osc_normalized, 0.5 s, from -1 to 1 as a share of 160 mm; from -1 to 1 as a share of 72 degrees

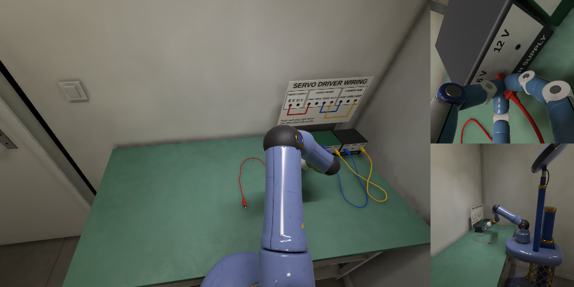R 627 -323 60, 78 0 -62, -62 1 -78, 3, tips 0 -4 143, 11 5 144, -11 5 144. Base. Camera 21 140 751, 73 -9 -68, -12 -99 0

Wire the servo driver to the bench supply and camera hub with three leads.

[-0.086, -0.002, 0.088, 0.000, 0.000, 0.000, 0.89, 0.000, -0.025, 0.003, 0.236, 0.068, 0.177, -0.241, 0.063, 0.177, 0.000, 0.000, 0.000]
